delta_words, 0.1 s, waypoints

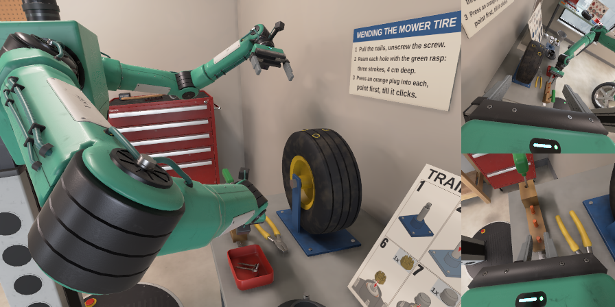R -7 433 670, -10 70 71, 99 1 13, 24. L 142 60 960, 13 58 -80, -92 -23 -32, 110. Base. Camera 483, -2 32 95, 100 6 0

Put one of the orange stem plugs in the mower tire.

R up 1 tipaway 0 close 24 L away 1 tipaway 0 B500500500
